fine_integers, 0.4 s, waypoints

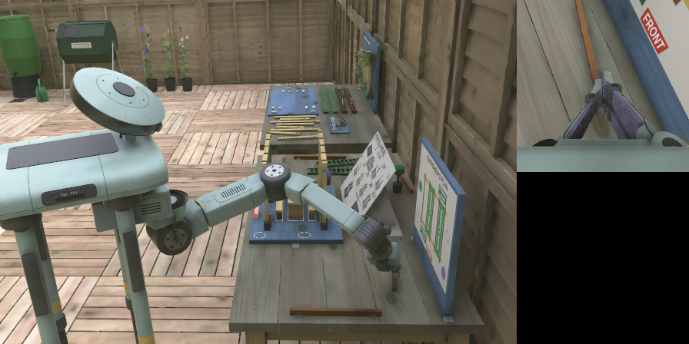R 846 -253 59, 57 28 -77, 64 -74 21, 0. Base. Camera 10 -1353 962, 32 86 -39, 93 -37 -4
84631,-25296,5860,-26986,-11259,-10427,0,0,0,0

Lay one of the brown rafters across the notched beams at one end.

86705,-22896,8715,-27197,-11929,-7581,3600,-3,3,2
